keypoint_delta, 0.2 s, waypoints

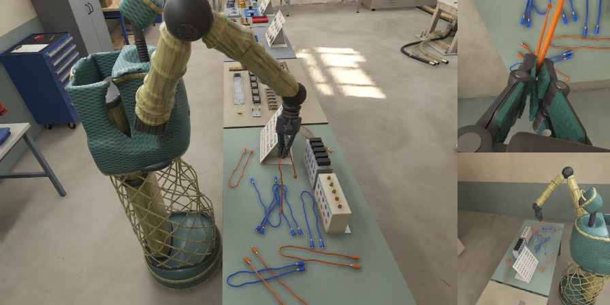R 180 735 856, -12 97 -23, 88 0 -48, 5. Base. Camera 1141, -3 65 76, 100 5 0

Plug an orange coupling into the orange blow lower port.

R501490499505500499496500504 B500500500
